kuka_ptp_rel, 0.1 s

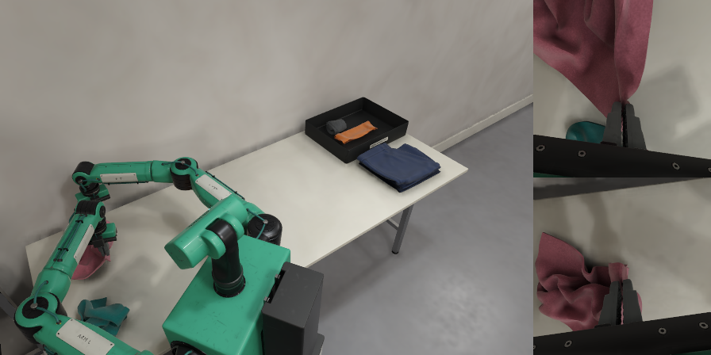R joints 96 23 -95 49 -83 88 -125, 801 -232 970, 4 5 -100, -47 -88 -7, 4. L joints 96 1 -92 69 92 -92 17, 642 -91 970, 6 5 -100, -78 -62 -7, 4. Torso joints 574. Base. Camera -265 442 2039, 32 -69 -65, -92 -40 -3

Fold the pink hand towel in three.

R: PTP_REL {A1 1.26, A2 2.15, A3 0.36, A4 3.15, A5 0.21, A6 0.13, A7 4.06}
R: GRIP(5.7)
L: PTP_REL {A1 1.63, A2 0.00, A3 0.04, A4 0.40, A5 0.62, A6 -0.79, A7 -1.21}
L: GRIP(0.0)
SET_torso({t1 -3.0})
